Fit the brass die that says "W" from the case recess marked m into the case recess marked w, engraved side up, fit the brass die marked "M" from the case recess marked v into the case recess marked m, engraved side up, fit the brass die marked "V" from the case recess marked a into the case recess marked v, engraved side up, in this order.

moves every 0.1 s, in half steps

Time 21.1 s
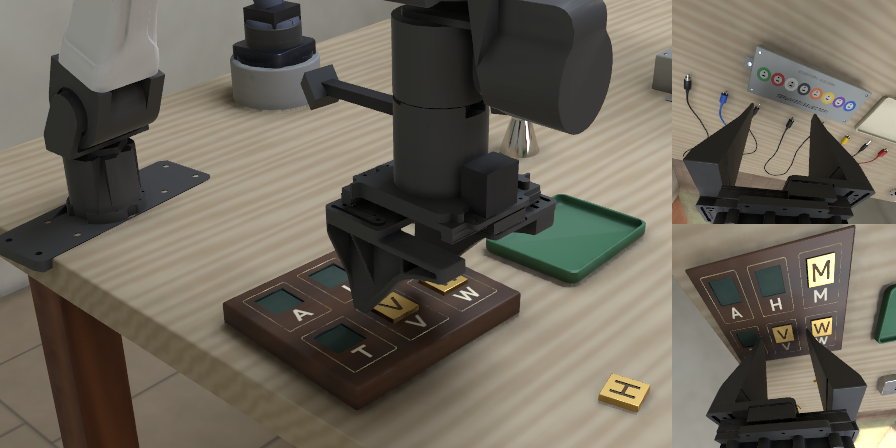C528 R504588394501600500574499568055 L602568511500600500561500579075

R493424508
R490418508500500500505
R488426511
R488440511
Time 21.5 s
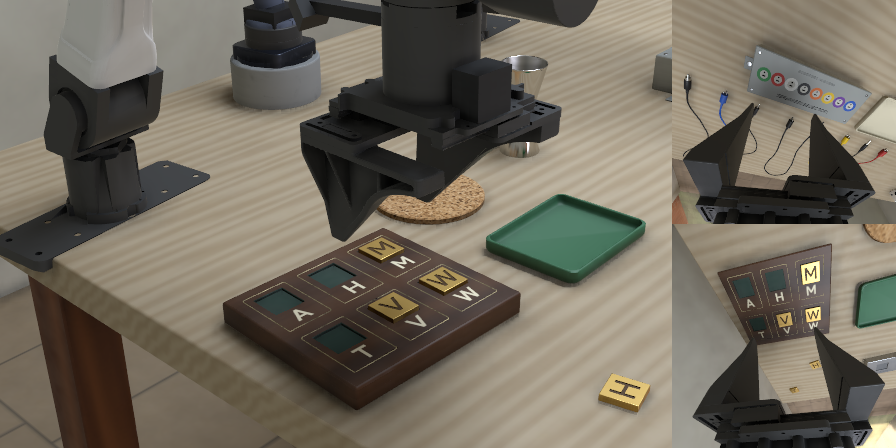C528 R503574396501600500574499568075 L602568511500600500561500579075

R493464508
hold
hold
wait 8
R498498500
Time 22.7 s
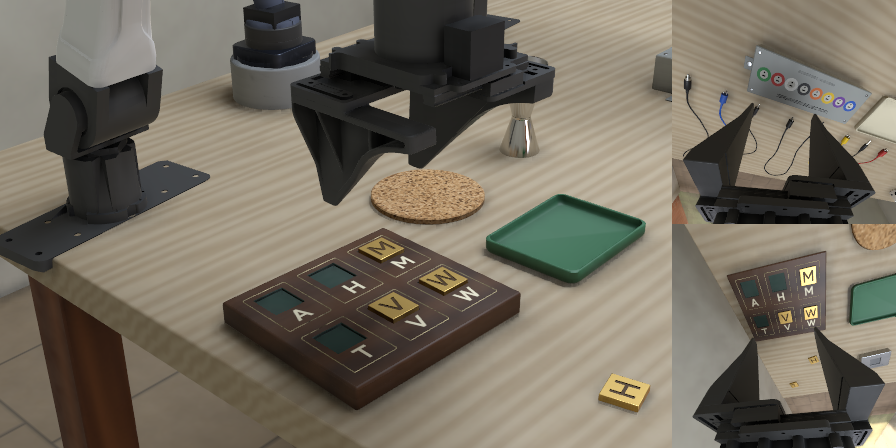C528 R502570396501600500573499568075 L602568511500600500561500579075

hold
hold
hold
hold
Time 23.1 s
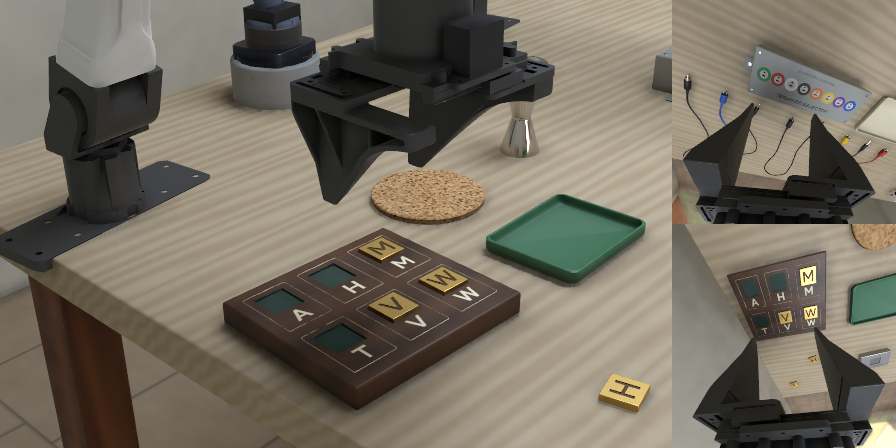C528 R502570396501600500574499568075 L602568511500600500561500579075

done
